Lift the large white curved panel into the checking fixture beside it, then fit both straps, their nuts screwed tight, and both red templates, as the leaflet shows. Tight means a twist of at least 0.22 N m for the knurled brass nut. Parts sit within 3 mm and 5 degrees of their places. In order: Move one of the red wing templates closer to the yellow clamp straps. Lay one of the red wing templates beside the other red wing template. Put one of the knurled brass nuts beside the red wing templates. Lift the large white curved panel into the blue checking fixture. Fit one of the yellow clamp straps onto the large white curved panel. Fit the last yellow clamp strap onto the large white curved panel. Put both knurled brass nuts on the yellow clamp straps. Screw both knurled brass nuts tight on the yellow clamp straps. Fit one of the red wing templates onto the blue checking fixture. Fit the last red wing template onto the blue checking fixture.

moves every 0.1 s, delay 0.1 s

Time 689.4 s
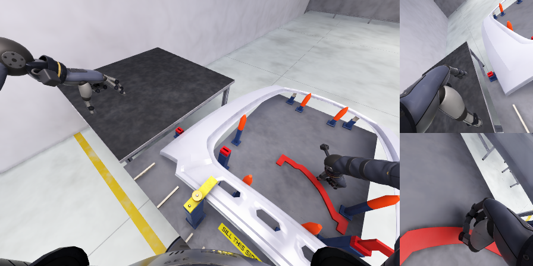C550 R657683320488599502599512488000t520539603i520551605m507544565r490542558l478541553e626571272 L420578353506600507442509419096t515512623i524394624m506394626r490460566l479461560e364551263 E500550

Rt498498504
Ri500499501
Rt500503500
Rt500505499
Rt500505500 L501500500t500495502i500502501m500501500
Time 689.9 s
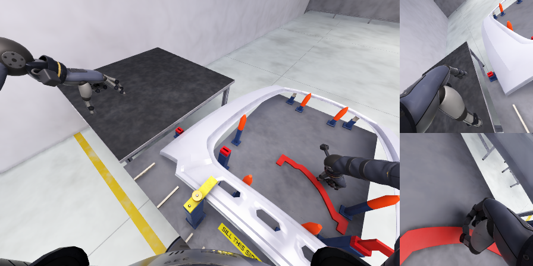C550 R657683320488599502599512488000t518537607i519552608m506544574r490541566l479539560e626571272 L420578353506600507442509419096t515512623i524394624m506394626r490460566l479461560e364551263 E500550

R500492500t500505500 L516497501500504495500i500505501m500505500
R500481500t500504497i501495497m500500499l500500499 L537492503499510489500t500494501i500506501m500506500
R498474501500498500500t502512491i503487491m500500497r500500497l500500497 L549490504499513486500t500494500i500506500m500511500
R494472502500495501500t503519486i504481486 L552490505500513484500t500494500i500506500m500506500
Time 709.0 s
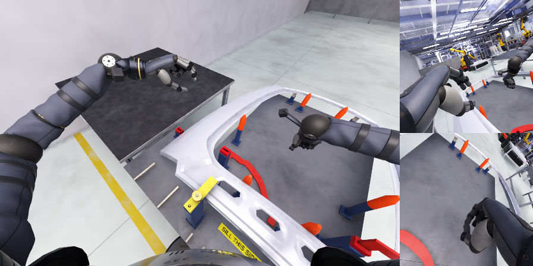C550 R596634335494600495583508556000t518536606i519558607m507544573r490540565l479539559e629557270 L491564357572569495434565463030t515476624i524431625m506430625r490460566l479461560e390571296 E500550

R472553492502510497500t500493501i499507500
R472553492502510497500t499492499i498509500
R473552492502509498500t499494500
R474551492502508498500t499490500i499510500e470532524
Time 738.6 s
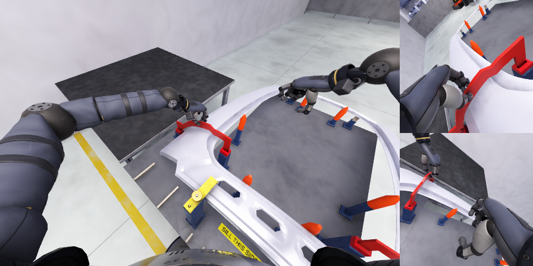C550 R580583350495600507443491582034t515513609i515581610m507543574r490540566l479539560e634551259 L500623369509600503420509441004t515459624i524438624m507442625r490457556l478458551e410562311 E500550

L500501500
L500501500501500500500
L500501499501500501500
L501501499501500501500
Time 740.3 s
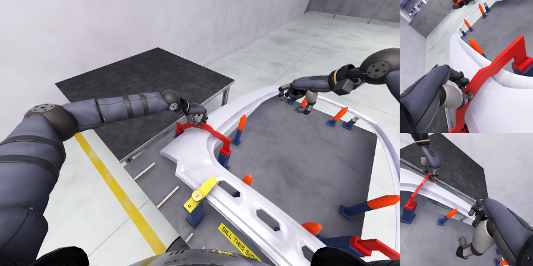C550 R580583350495600507443491582034t515513609i515581610m507543574r490540566l479539560e634551259 L500625369507600505420509441004t515458624i523438625m507442625r490457556l478458551e410561311 E500550

L502498498501500502500t500489496i500502499m499509496
L503500498
L502502498501500500500t500486495i500503499
L501503499t501484494i500504499m499510495
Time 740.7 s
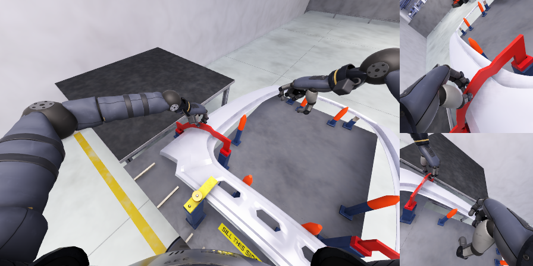C550 R580583350495600507443491582034t515513609i515581610m507543574r490540566l479539560e634551259 L500625369505600507420508441004t515459624i523438624m506442625r490457556l478458551e411561311 E500550

L501505499t501483493i499505499m499511495
L501506499m499511494
L501507498
hold
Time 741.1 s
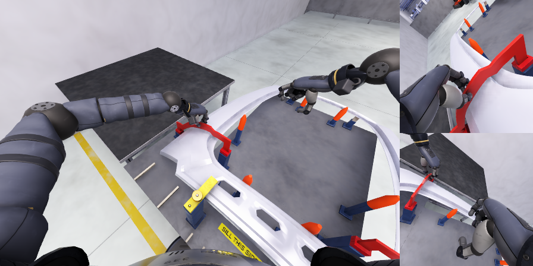C550 R580583350495600508443491582034t515513609i515581610m507543574r490540566l479539560e634551259 L500625369506600508420509441003t514458624i523438625m506442625r490457556l478458551e411562312 E500550

L500507498
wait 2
L500504499
L500502499
L500500499
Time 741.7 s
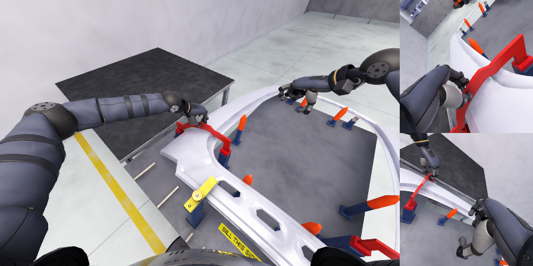C550 R580583350495600507443491582034t515513609i515581610m507543574r490540566l479539560e634551259 L500625369506600507420509441003t514458624i523438625m506442624r490457556l478458551e411561312 E500550

L500498499500500501500
L501497499
L502497499501500501500t502487495m500510496
L502497498502500502500t501489496i500504499m500509496
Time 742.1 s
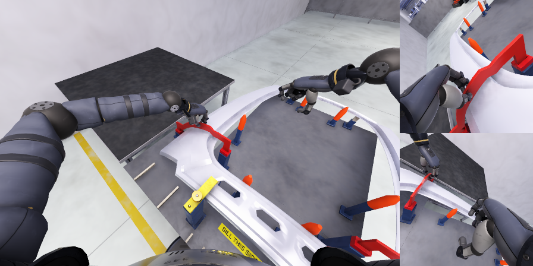C550 R580583350495600507443491582034t515513609i515581610m507543574r490540566l479539560e634551259 L500625368505600508420508441004t515458624i523438625m506442625r490457556l478458551e411561311 E500550

Lt501490496i500503499
hold
hold
hold
L501501499
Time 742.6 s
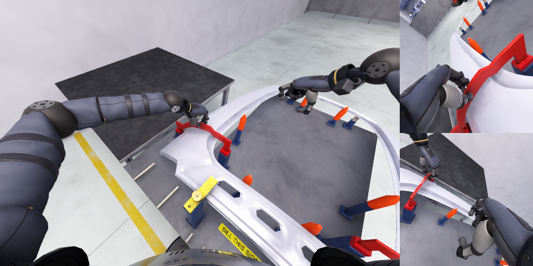C550 R580583350495600507443491582034t515513609i515581610m507543574r490540566l479539560e634551259 L500625368503600509420508441004t515459624i524438625m507442625r490457556l478458551e411560312 E500550

L501503499
L500505499t500487495
L500505499t501485495i500504499m499510496
L501504499t500487495i500503499m499509496
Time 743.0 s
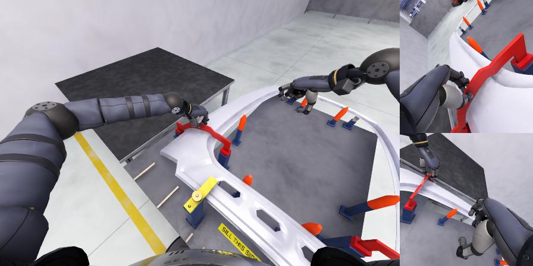C550 R580583350495600507443491582034t515513609i515581610m507543574r490540566l479539560e634551259 L500627368503600509420508441004t515459624i524438625m506442625r490457556l478458551e412562312 E500550

L501504499t500489496m499508496
L500504499t501488495m499509495
L500504499t501485494i499504499
Lt501487495i499503499m500508496
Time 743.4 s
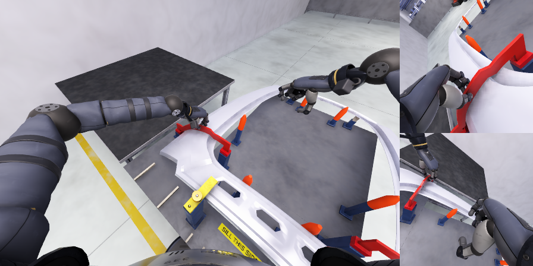C550 R580583350495600507443491582034t515513609i515581610m507543574r490540566l479539560e634551259 L500629368503600509420508441004t515459624i524438625m506442625r490457556l478458551e412563312 E500550

Lt501489496i500502499
hold
Lt501487495i500504499m499509496
Lt501489496i499503499m499507497
Lt500496499i500501500m500502499
Lt500501500i500499500m501499500
Lt500502500i500498500m501498500
Lt500503500i500496500m500497500
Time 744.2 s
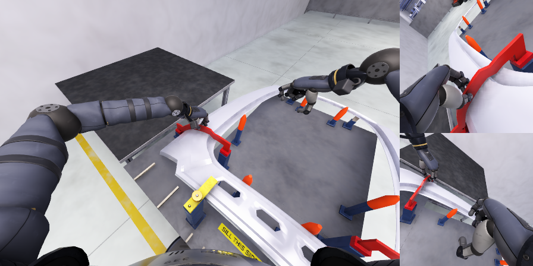C550 R580583350495600507443491582034t515513609i515581610m507543574r490540566l479539560e634551259 L500629368503600509420508441007t515460624i524437625m506441625r490457556l478458551e412563312 E500550

Lt500504500i500495500m500496500
L500500500t500514500i500490500m500490500r500501502l500502504
Li500493500m500492500r500502506l500501503
Lt500510500i500498500r500501504l501502506
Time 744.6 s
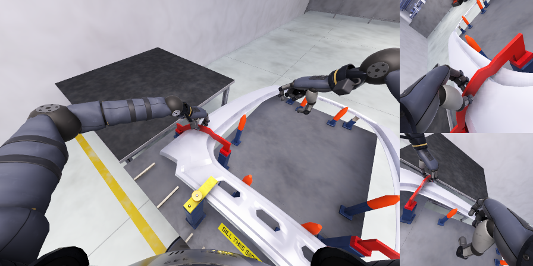C550 R580583350495600507443491582034t515513609i515581610m507543574r490540566l479539560e634551259 L501629368503600509420508441023t515469624i524429625m506433625r490458557l478459553e412563312 E500550

Li500503500l500500503
L500497500t501502500r500500502l500500503
L500485500l500500502
L498472500i500500501m500499500r500500502
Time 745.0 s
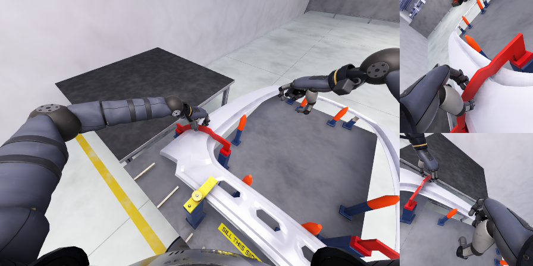C550 R580583350495600507443491582034t515513609i515581610m507543574r490540566l479539560e634551259 L501628368503600509420508441030t515476624i524430625m506430625r490459562l478460557e411562312 E500550

L492468498t500501500r500500502e490481498
L484470496500499500500t500502500i500498500m500498500r500500502l501500501e483481494
L470473494500497500500i500498500r500500502e472484487
L458474492499495499500t500503500i500497500m500497500e463486480
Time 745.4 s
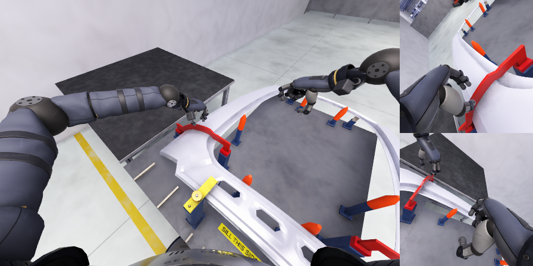C550 R580583350495600507443491582034t515513609i515581610m507543574r490540566l479539560e634551259 L495615367503600509421508440033t515477624i524429625m506429625r490459564l479460559e403555309 E500550

L448475489499494499500m500498500r500501501l500501501e457486473
L444476488499494499500t500503500i500497500m500497500r500501501e456489468
L448479489499495499500i500498500e462491467
Re501498500 L454481490499495499500t500503500i500497500m500498500e469492470
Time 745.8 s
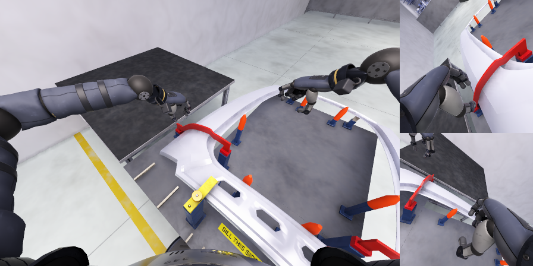C550 R580583350495600507443491582034t515513609i515581610m507543574r490540566l479539560e634551259 L473604363504600509426509433039t515480624i524426625m506426625r490460566l478461560e386550296 E500550

L455481491499495499500e472493469
L453481491499494499500t500503500i500497500m500497500
L453482490498494500500m500498500
L454481490499495500500t500503500i500497500m500497500
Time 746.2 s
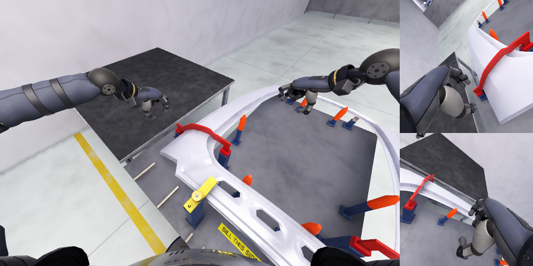C550 R580583350495600507443491582034t515513609i515581610m507543574r490540566l479539560e634551259 L453596359505599509433510427045t515483624i524423625m506423625r490460566l478461560e373547282 E500550

L449479490499495499500
L444477489499494499500t500503500i500498500m500497500
L445477489499494499500
L452480489499495499500i500499500
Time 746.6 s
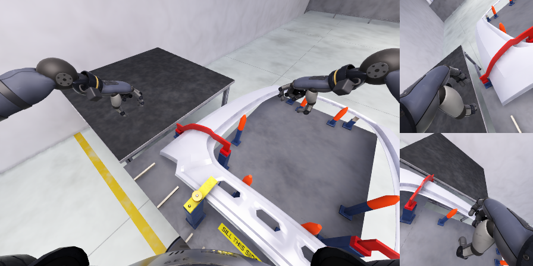C550 R580583350495600507443491582034t515513609i515581610m507543574r490540566l479539560e634551259 L430586355506599508439510421050t515485624i524421625m506420625r490460566l478461560e365547266 E500550

L471488494
L490496498
L500500501
hold
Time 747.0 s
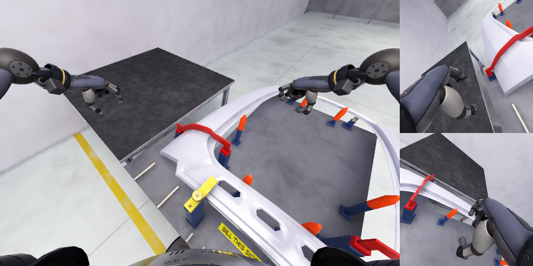C550 R580583350495600507443491582034t515513609i515581610m507543574r490540566l479539560e634551259 L420582352506600508442510419052t515486624i524420625m506420625r490460566l478461560e364547261 E500550

hold
hold
L499501500
hold
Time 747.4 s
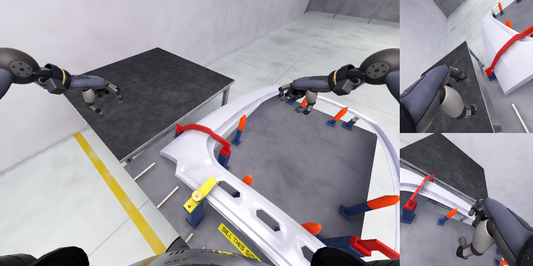C550 R580583350495600507443491582034t515513609i515581610m507543574r490540566l479539560e634551259 L420582352506600508442510419052t515486624i524420625m506420625r490460566l478461560e364547261 E500550

L500501500
hold
hold
hold
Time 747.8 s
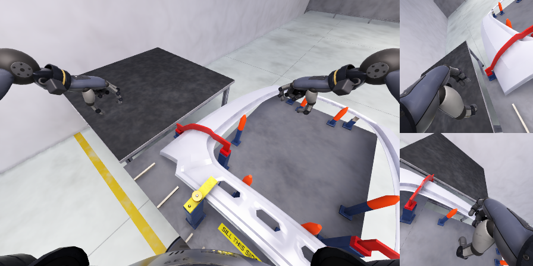C550 R580583350495600507443491582034t515513609i515581610m507543574r490540566l479539560e634551259 L420583352506600508442510419052t515486624i524420625m506420625r490460566l478461560e364547261 E500550

hold
hold
hold
hold
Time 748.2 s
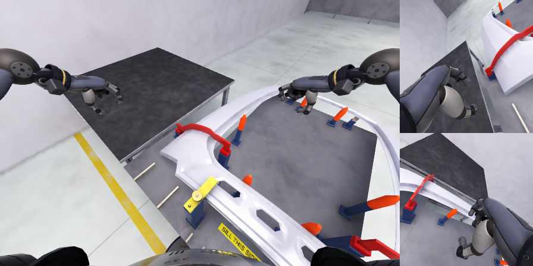C550 R580583350495600507443491582034t515513609i515581610m507543574r490540566l479539560e634551259 L420583352506600508442510419052t515486624i524420625m506420625r490460566l478461560e364547261 E500550

hold
hold
hold
hold
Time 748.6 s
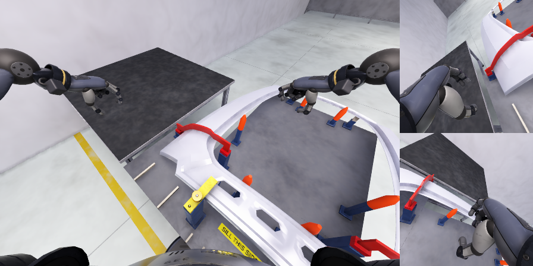C550 R580583350495600507443491582034t515513609i515581610m507543574r490540566l479539560e634551259 L420583352506600508442510419052t515486624i524420625m506420625r490460566l478461560e364547261 E500550

done
